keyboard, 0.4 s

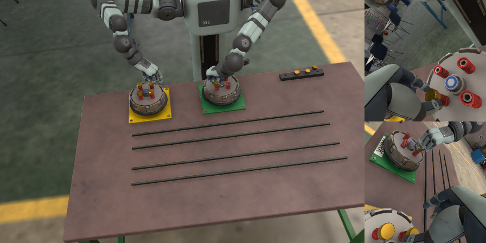R -200 894 949, 0 100 1, 91 0 -41, 35, tips 12 6 105, 12 72 106, 5 36 62, -9 34 55. L 61 935 952, 0 100 0, 71 0 -71, 8, tips 16 -25 104, 14 -54 105, 6 -37 53, -9 -36 46. Base. Camera 1052, -7 78 63, 100 9 0

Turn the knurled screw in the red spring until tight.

L> e2 x8 thumb -1 0 0
